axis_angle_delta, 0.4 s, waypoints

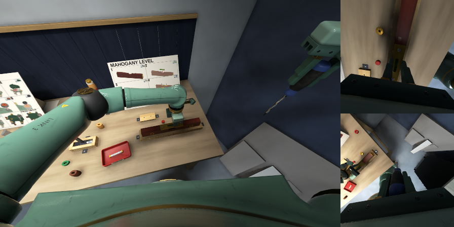R 334 -373 432, 0 -2 -100, -30 -95 2, 29. L 428 -52 94, 0 0 -100, -99 -12 0, 20. Base. Head -4 54. Camera 108 -5 627, 58 -4 -81, -6 -100 0

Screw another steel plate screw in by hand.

right position: 0.0 0.0 0.0; gripper: 0.0
left position: 0.3 -2.2 0.0; rotation: -0.01 0.00 1.00 54.3
head: -0.1 0.0
